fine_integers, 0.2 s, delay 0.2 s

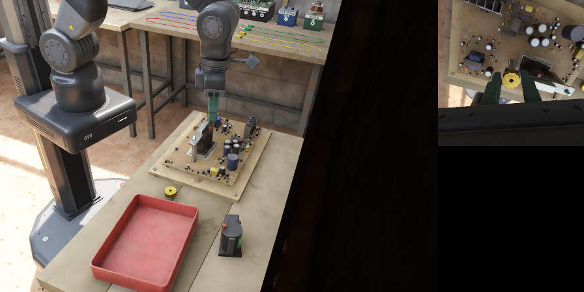R 505 86 946, 0 0 -100, 61 -79 0, 30. Camera 922 -502 1375, -44 67 -59, 81 59 6
50482,8568,94611,29733,10080,-32,3013

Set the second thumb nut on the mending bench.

50513,8539,94630,29865,9615,-40,2020
